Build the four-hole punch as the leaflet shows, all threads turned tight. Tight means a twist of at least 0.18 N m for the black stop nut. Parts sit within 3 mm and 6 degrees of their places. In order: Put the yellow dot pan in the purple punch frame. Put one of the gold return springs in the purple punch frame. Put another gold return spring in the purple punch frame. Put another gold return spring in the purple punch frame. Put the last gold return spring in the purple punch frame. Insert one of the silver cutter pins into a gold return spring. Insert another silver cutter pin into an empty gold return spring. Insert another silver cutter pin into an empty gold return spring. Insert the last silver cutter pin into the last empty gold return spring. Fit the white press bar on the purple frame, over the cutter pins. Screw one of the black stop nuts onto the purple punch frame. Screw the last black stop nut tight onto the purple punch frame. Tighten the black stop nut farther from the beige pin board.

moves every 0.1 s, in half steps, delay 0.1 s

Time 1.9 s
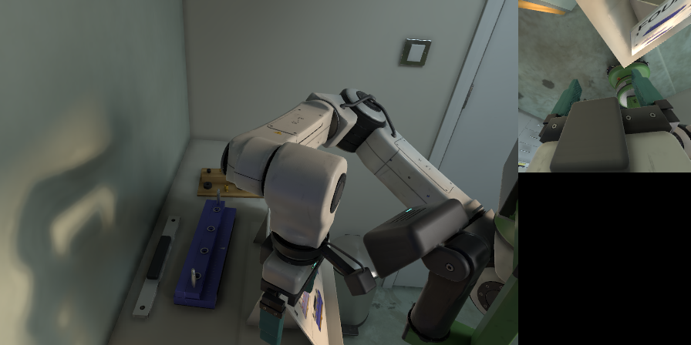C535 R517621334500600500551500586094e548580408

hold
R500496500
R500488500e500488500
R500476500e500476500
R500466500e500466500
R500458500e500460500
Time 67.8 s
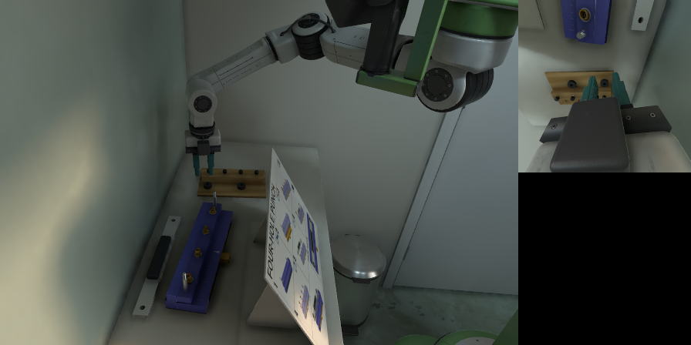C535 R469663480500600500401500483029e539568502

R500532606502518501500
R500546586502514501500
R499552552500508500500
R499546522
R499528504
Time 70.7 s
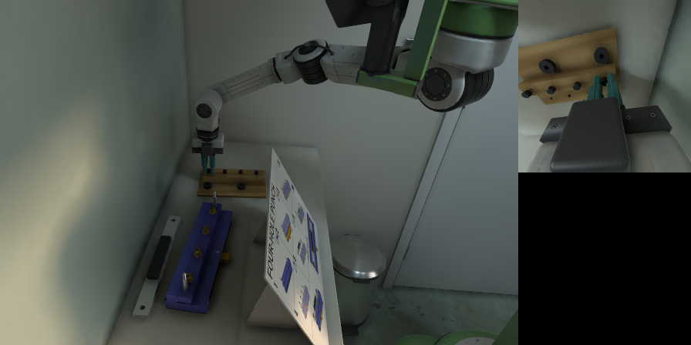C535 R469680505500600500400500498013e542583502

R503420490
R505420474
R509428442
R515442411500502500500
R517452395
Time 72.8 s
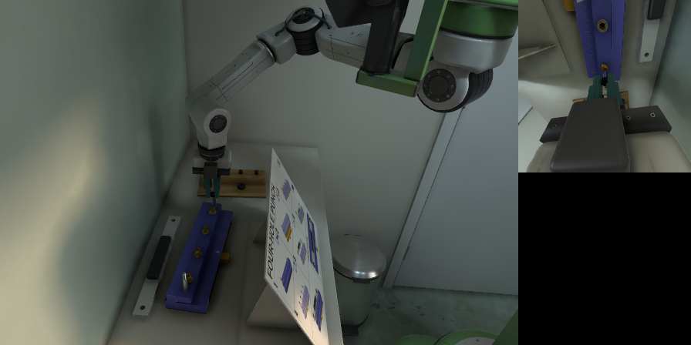C535 R477664453500600500400500500013e533564496

R500530500
R500526500
R500522500
R500518500
hold
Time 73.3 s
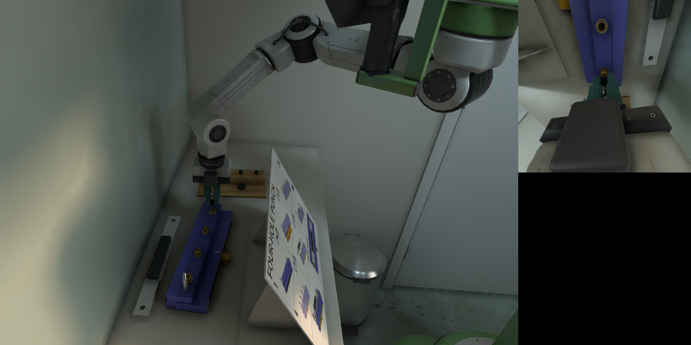C535 R477671453500600500400500500013e533568495

hold
hold
R500510500
R500520500500500500510
R500516500500500500509
R500504500
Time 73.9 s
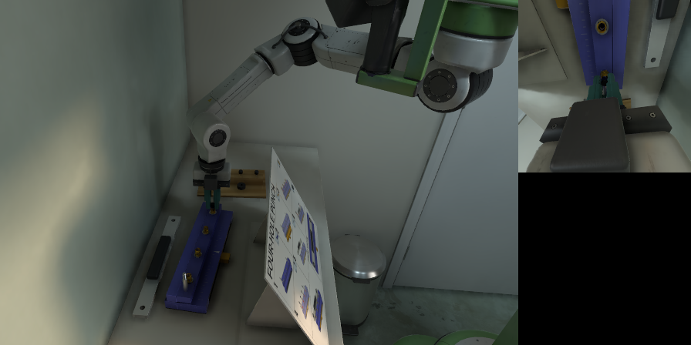C535 R477674453500600500400500500013e532571495

hold
hold
hold
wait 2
R502472501
R502444504
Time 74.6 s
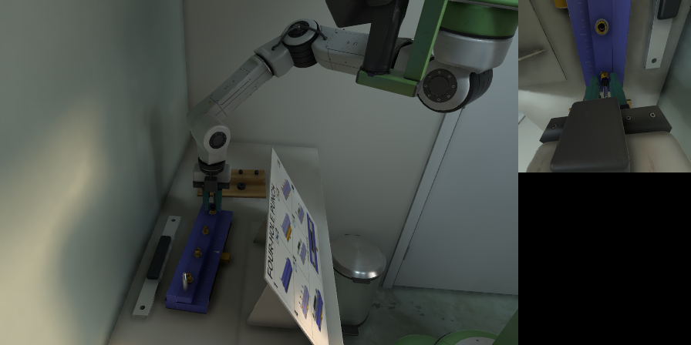C535 R477675453500600500400500500022e532571495

R501428518
R503430535498500499506
R506456565
R508492592
R508522606500498500500
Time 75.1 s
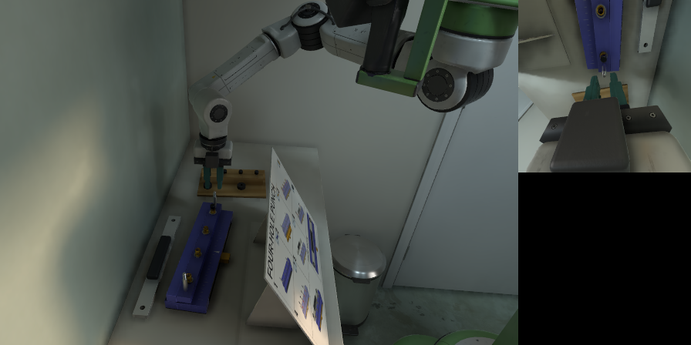C535 R478660460500600500400500500022e538561501

R509538604
R509546604
R509546604
R510542600502498501500
R510540593
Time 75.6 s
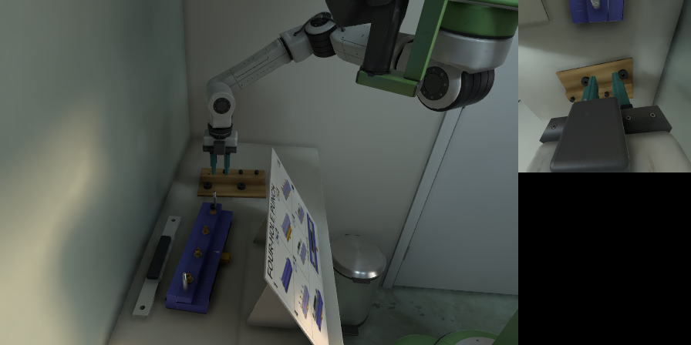C535 R480669488500600499400500499028e549569509

R507532573
R504522551
R502508524
hold
R500498500
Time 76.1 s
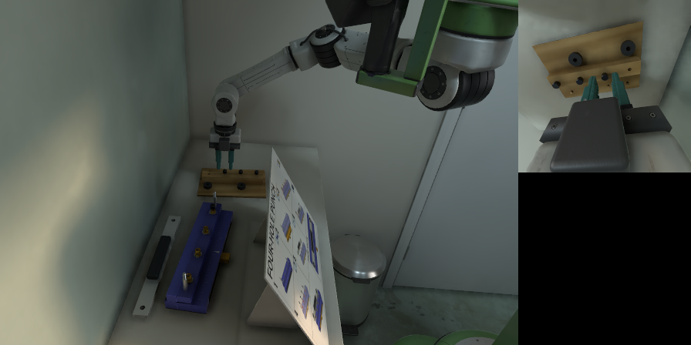C535 R482676505500600500400500498028e553576511

hold
R500502500
R500510500
R500520500
R500524500
R500520500
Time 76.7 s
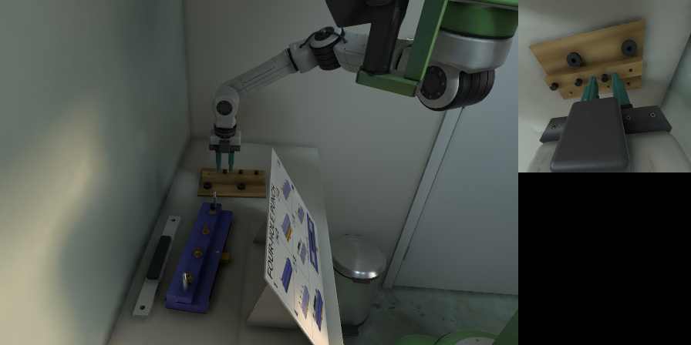C535 R482679505500600500400500498028e553578511

R500510500
hold
hold
R500500500500500500472
hold
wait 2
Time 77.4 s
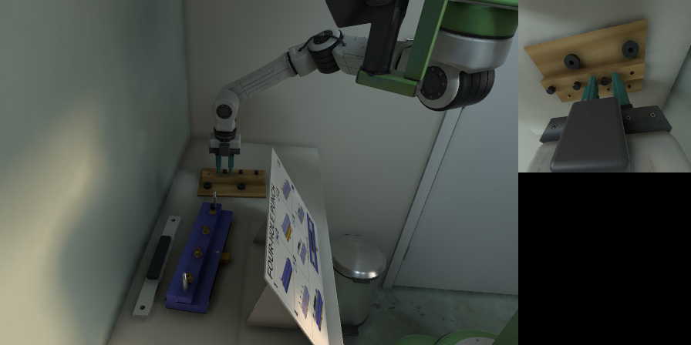C535 R482681506500600500400500498028e552580510

hold
hold
hold
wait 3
R501468498
R500436497
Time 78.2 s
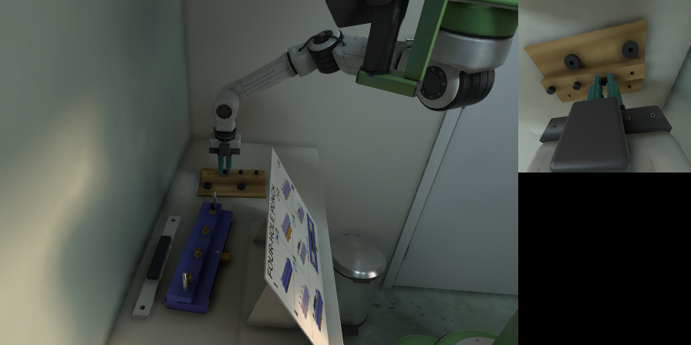C535 R482681505500600500400500498013e552580510

R498414486
R498416466
R493430430
R490448397
R488460380
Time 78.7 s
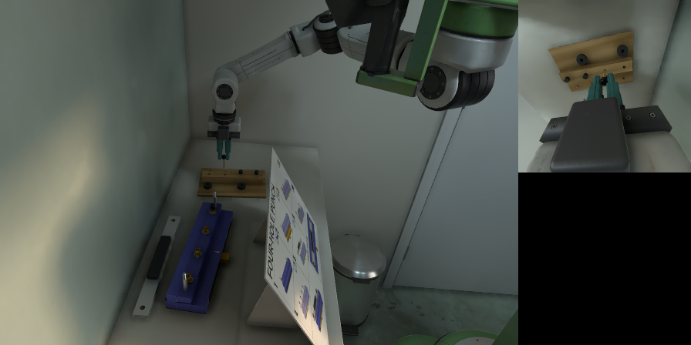C535 R481663498499600500400499498013e553566512

R489464379500502497500
R489466379
R489466376
R487466378
R489468379499502502500
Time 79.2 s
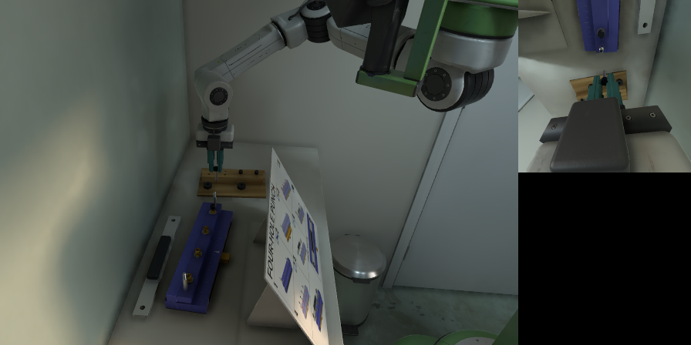C535 R478653466500600500400500499013e541557502

R489484382
R489506389
R492540414
R495562446
R498566476
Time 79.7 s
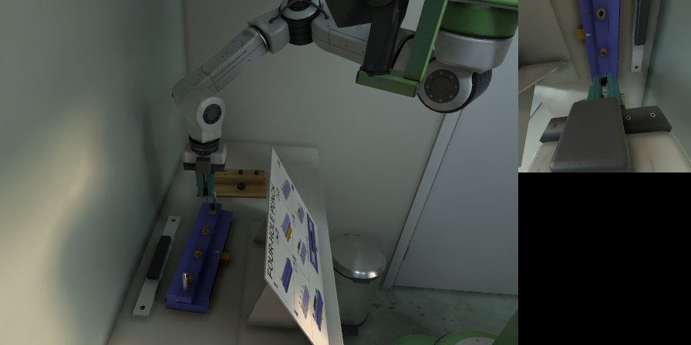C535 R475652436500600500400500500013e527556488

R499554492
R500532500
hold
hold
hold
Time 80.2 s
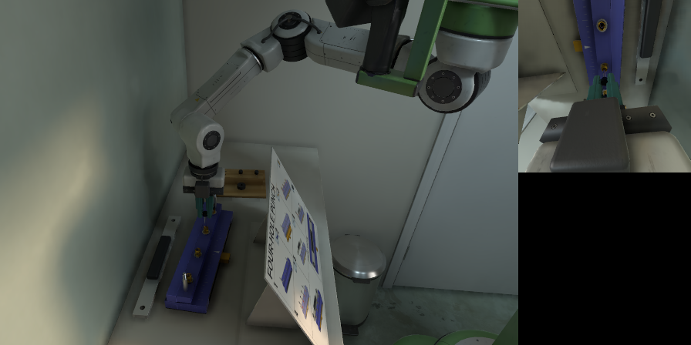C535 R474664433500600500400500500013e524564485

hold
R500510500
R500524500
R500530500
R500526500
R501522498
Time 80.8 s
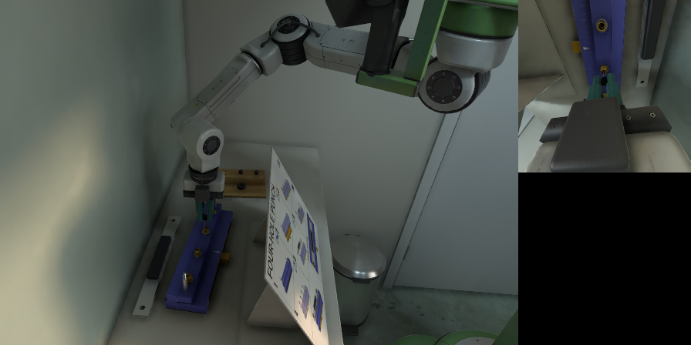C535 R474668433500600500400500500013e523567484

R501516498
R502510501
hold
hold
R500498500
